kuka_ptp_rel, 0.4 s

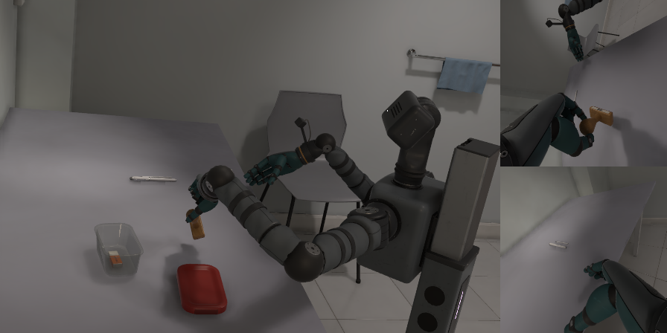R joints 50 37 -27 114 -125 82 -86, 509 -73 824, 16 81 -57, 90 -36 -26, 96, tips 15 -12 123, 21 106 124, 4 106 125, -13 107 122, -28 104 102. L joints 76 89 -55 99 121 -63 -75, 448 333 853, 56 4 -83, -26 96 -13, 15, tips 15 -26 124, 16 -66 126, 6 -45 63, -10 -43 56, -22 -42 51. Torso joints 473. Camera -399 1561 1535, 47 -81 -34, -83 -54 15

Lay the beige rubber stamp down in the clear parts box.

L: PTP_REL {A1 -1.36, A2 0.76, A3 -0.39, A4 -5.56, A5 0.96, A6 3.96, A7 9.36}
L: GRIP(0.0)
